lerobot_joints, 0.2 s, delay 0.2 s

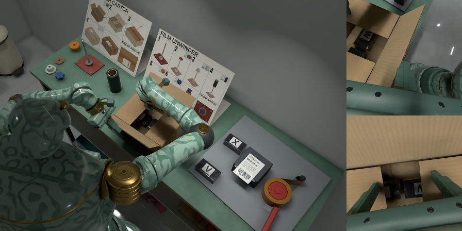R joints 80 43 -83 104 -150 105 46, 515 -213 120, 26 -9 -96, -32 -95 1, 110. L joints 64 15 -67 112 -132 92 -43, 340 -93 173, -13 -59 -80, -98 22 -1, 0. Torso joints 368. Base. Camera -283 -457 1312, 54 12 -83, 22 -97 1
{"right_j1.pos": 80.3, "right_j2.pos": 42.6, "right_j3.pos": -82.5, "right_j4.pos": 103.6, "right_j5.pos": -150.4, "right_j6.pos": 105.3, "right_j7.pos": 45.9, "right_grip.pos": 100, "left_j1.pos": 64.2, "left_j2.pos": 15.0, "left_j3.pos": -66.9, "left_j4.pos": 112.3, "left_j5.pos": -131.8, "left_j6.pos": 91.6, "left_j7.pos": -43.1, "left_grip.pos": 0, "t1.pos": 368.2, "forward.pos": 0.0, "left.pos": 0.0, "turn_left.pos": 0.0}

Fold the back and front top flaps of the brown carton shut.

{"right_j1.pos": 80.1, "right_j2.pos": 42.7, "right_j3.pos": -82.4, "right_j4.pos": 103.6, "right_j5.pos": -150.2, "right_j6.pos": 105.2, "right_j7.pos": 45.8, "right_grip.pos": 100, "left_j1.pos": 64.9, "left_j2.pos": 9.6, "left_j3.pos": -62.9, "left_j4.pos": 100.5, "left_j5.pos": -134.9, "left_j6.pos": 89.0, "left_j7.pos": -41.1, "left_grip.pos": 0, "t1.pos": 367.7, "forward.pos": 0.1, "left.pos": -0.2, "turn_left.pos": 0.0}
